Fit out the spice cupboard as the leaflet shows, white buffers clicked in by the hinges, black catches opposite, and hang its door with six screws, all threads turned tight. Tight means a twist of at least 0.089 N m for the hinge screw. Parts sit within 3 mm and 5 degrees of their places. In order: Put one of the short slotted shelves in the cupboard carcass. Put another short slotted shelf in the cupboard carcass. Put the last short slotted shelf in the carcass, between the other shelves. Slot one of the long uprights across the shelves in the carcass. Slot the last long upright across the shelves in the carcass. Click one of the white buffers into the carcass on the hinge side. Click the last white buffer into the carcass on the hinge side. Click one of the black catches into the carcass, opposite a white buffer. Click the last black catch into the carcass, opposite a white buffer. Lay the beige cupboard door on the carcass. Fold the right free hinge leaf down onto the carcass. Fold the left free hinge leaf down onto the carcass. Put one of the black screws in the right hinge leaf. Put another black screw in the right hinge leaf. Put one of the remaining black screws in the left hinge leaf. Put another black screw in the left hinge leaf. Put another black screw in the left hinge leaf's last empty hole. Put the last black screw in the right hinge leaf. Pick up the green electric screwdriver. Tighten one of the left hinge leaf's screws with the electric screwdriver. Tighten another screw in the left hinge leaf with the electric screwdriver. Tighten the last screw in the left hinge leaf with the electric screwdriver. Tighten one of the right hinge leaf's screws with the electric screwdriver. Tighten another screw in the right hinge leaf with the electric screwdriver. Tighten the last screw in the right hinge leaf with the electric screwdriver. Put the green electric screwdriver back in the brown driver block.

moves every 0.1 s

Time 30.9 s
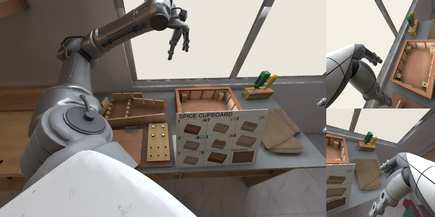C548 R618573310500600500565500576104t509490633i525612635m507613635r489613631e642558220 L514564391501600501440501420090t510501634i526397637m506394635r490457572e420554363 E541548

L459528515503487499500t502490500i500505498m500511500
L456532516503486499500t502490500i500505499m500511500
L457533516502486499500t502490500i500507500m500511500
L458534516502486499500t502489500i500510500m500511500
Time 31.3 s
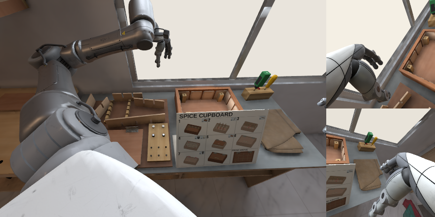C548 R618572310500600500565500576104t509490633i525612635m507613635r489613631e643558220 L497577398503600504457505410066t512489634i526405635m506408635r490457572e404557353 E541548

L460536516503486499500t502490500i500511500m500511500
L464540514503487500500t502490500i500511500m500511500
L468545511502489500500t501491500i500511500m500511500
L473549509502491500500t501491500i500511500m500511500
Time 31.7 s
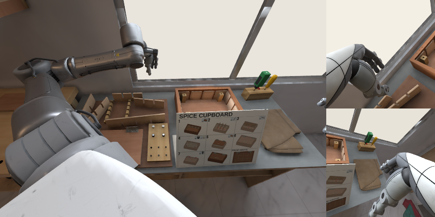C548 R618573310500600500565500576104t509490633i525612635m507613635r489613631e643558220 L482594404503600508473508404040t514477634i526419635m506422635r490457572e393564344 E541548

L478550507502493500500t501492500i500511500m500505500
L483551505502494500500t500498500i500504500m500505500
L487553504501495500500t500498500i500504500m500503500
L491554502501497500500t500501500i500500501m501500500
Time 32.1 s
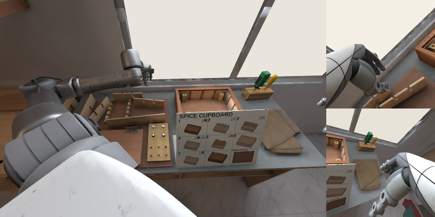C548 R618573310500600500565500576104t509490633i525612635m507613635r489613631e643558220 L476616407502599510480510403029t515472634i526426635m506428635r490457572e390577337 E541548

L493553501501498500500t501489498i499506499m500505498r500500498
L495550500t500499500i500501500m500501500r499500500
L497546500500499500500t500499500i500503499m500501500
L499539499t501488497i500508498m500506498r500499499
